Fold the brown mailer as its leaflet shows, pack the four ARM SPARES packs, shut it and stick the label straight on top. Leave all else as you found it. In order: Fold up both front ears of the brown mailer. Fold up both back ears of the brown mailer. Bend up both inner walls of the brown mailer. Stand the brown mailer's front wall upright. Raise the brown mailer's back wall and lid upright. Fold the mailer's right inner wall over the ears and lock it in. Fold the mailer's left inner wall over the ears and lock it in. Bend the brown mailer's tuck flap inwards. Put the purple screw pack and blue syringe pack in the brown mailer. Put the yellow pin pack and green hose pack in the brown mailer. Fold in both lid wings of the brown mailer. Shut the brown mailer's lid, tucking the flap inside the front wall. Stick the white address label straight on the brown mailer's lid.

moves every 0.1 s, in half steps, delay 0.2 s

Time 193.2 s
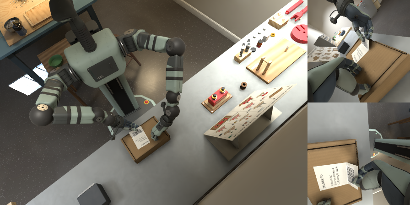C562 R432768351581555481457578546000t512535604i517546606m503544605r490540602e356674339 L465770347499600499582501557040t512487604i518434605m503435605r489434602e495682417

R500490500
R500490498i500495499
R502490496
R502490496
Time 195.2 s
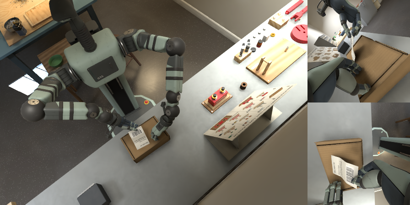C562 R435754347586546476465585539000t513535605i518545606m503543605r490539602e351668341 L465769347499600499582501557040t512487604i518434605m504434606r489434602e495682417

R501480492493490493500
R501486494495486494500t499504499m500498499
R500494496498486498500
Lm499496501
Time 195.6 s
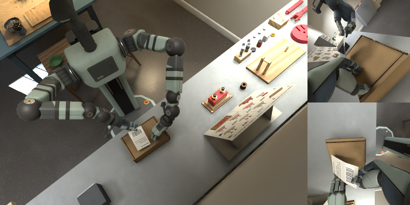C562 R436749345589539478469589533000t513535605i518545606m503544605r490539602e347667342 L465770347499600499582501557040t512487604i518434605m504434605r489434602e495682417

hold
Lm499496502
Lt501500500
R500500500500498500500
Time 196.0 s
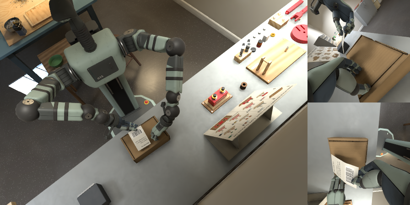C562 R436749345591539482468589531000t513534605i518544606m503544605r490539602e346667342 L465770347499600499582501557041t512487604i518434605m503434605r489434602e495682417

R498510502502492498500
R496520502504486496500
R494526503504488496500 Lm499497502
R494526505
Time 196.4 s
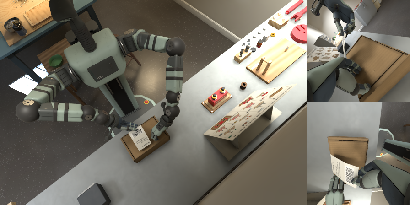C562 R436750345591538486468589531000t513534605i518544606m503544605r490539602e346668341 L465770347499600499582501557041t513487604i518434605m503434605r489434602e495682417

R496524504
R499522506
R497522506502500502500
R495524509507500505500 Lm500496502
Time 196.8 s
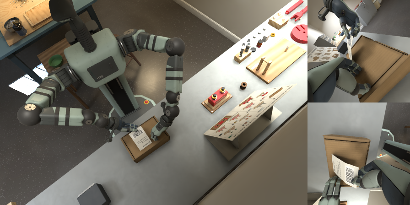C562 R435755346593537490468590531000t513534605i518544606m503544605r490539602e345672339 L465770347499600499582501557040t513487604i518434605m503435605r489434602e495682417

R493526509509502507500
R495526509511502507500
R495526507513500507500
R496524504513500509500
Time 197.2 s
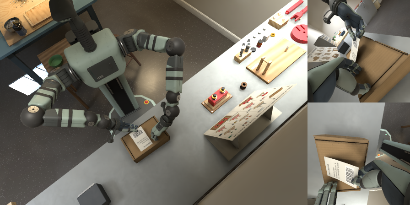C562 R434760348591540491465587535000t513534605i518544606m503544605r490539602e347674338 L465770347499600499582501557040t513487604i518434605m503435605r489434602e495682417

R496522504511500509500
R498518504511500507500
R500514500509500505500 Lm499496501
R500510500506500503500
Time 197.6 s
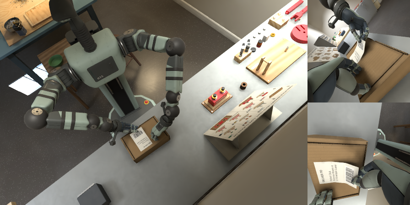C562 R433766349589546495460581542000t513534605i518544606m503544605r490539602e349677337 L465769347499600499582501557040t513487604i518434605m503435605r489434602e495682417

hold
hold
hold
hold
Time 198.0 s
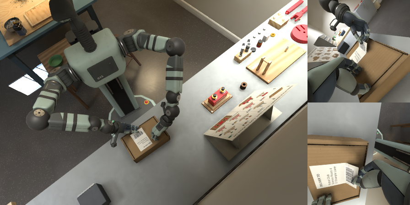C562 R433768349588548497458579545000t513534605i518544606m503543605r490539602e350679336 L465770347499600499582501557040t513487604i518434605m503434605r489434602e495682417

L476488484m500496502
L452472465
L426470445500502500500m500499500
L416484440m500503499
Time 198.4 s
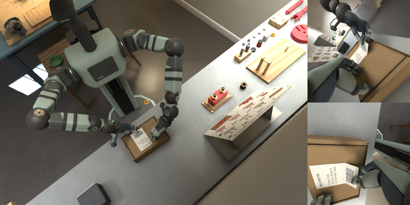C562 R433768349588548497458579545000t513534605i518544606m503543605r490539602e350679336 L463768345499600500582501557042t513487604i518434605m503432606r489434602e494682416

L429500453
L453508471
L476514486
L489518495
